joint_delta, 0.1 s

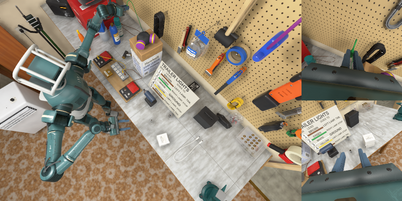R joints 130 63 -118 131 -120 48 64, 492 -174 295, 78 30 -55, 35 -93 -1, 40. L joints 128 83 -75 106 -139 111 50, 359 595 514, 48 77 -42, 86 -50 7, 11. Torso joints 508. Base. Camera 665 -312 1274, -5 32 -95, 99 15 0

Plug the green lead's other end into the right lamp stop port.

R484499501501467472494500 L597490483541463485420490 B500500500
